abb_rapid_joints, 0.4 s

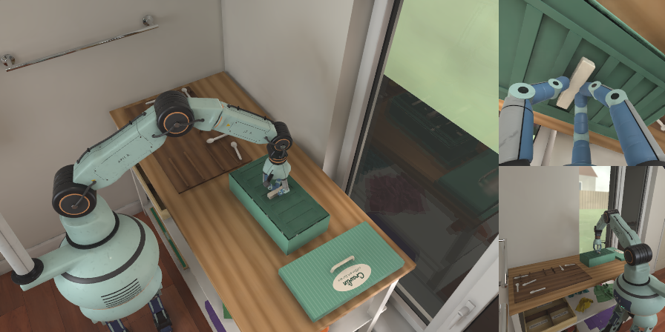R joints 105 55 70 9 57 -113, -178 -613 113, 1 0 -100, 100 5 1, 8, tips 0 -27 145, 5 1 146, -5 1 146. Torso joints 281. Base. Camera -956 -32 1274, 58 -35 -73, -52 -85 0
MoveAbsJ [104.5,55.0,70.1,9.1,57.2,-112.7], vmax, fine, tool0;
g_MoveTo 8.5;
Set_thumb [0.0,-26.7,145.4];
Set_index [5.0,1.2,146.0];
Set_middle [-4.8,1.2,146.1];
Set_torso [281.1];
Set_base [0.0,0.0,0.0];

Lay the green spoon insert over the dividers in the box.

MoveAbsJ [104.3,56.7,70.5,9.3,55.1,-112.8], vmax, fine, tool0;
g_MoveTo 26.2;
Set_thumb [0.0,-3.6,134.2];
Set_index [-26.0,-15.0,118.8];
Set_middle [26.1,-14.9,118.8];
